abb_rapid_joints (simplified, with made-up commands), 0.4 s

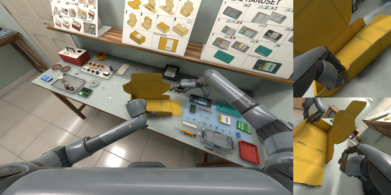R joints 29 51 -33 81 103 -55 -64, 597 -228 870, 9 23 -97, 36 90 25, 0, tips 35 78 94, 29 110 121, 6 40 64, -13 38 60. L joints 14 27 -57 113 -1 -78 58, 453 23 850, -7 1 -100, -99 13 7, 0, tips 17 -36 123, 24 -50 125, 6 -48 123, -13 -46 120. Torso joints 725. Base. Head 0 54. Camera 119 1 1470, 58 0 -81, 0 -100 0
T_ROB_R: MoveAbsJ [28.7,51.0,-32.6,81.0,103.1,-55.2,-64.0], v10, fine, tool0;
T_ROB_R: g_MoveTo 0.0;
T_ROB_R: Set_thumb [35.1,77.6,94.4];
T_ROB_R: Set_index [29.5,109.7,120.7];
T_ROB_R: Set_middle [5.6,39.8,64.2];
T_ROB_R: Set_ring [-13.0,37.6,59.6];
T_ROB_L: MoveAbsJ [14.3,27.0,-56.9,112.8,-1.0,-78.3,58.4], v10, fine, tool0;
T_ROB_L: g_MoveTo 0.0;
T_ROB_L: Set_thumb [16.5,-36.4,122.9];
T_ROB_L: Set_index [23.7,-49.9,124.8];
T_ROB_L: Set_middle [5.6,-48.4,123.0];
T_ROB_L: Set_ring [-12.5,-46.3,119.9];
Set_torso [725.3];
Set_base [0.0,0.0,0.0];
Set_head [0.0,54.4];

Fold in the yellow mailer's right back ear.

T_ROB_R: MoveAbsJ [22.2,50.3,-33.5,85.2,100.3,-49.9,-64.5], v150, fine, tool0;
T_ROB_R: Set_thumb [35.1,77.9,93.5];
T_ROB_R: Set_index [29.8,110.4,120.9];
T_ROB_R: Set_middle [5.6,39.8,64.1];
T_ROB_R: Set_ring [-12.8,37.7,59.5];
T_ROB_L: MoveAbsJ [14.1,26.7,-57.5,110.7,-1.0,-77.0,58.7], v30, fine, tool0;
T_ROB_L: Set_thumb [22.9,-73.9,102.8];
T_ROB_L: Set_index [21.9,-25.9,111.3];
T_ROB_L: Set_middle [5.6,-39.4,117.9];
T_ROB_L: Set_ring [-12.7,-42.7,118.1];
Set_torso [724.3];
Set_base [0.1,0.0,0.0];
